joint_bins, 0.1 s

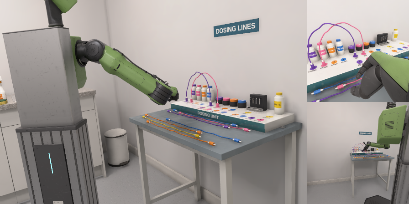R joints -11 53 121 -83 124, 466 -455 920, 63 -3 -78, 3 -100 7, 12, tips 15 28 124, 15 66 125, 7 43 74, -10 41 66. Torso joints 696. Base. Camera -1066 -602 1220, 97 17 -19, 15 -98 -9

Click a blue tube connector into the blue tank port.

110 142 131 140 137 31 128 128 128 128 128 128 128 128 128 128 128 128 128 128 128 128
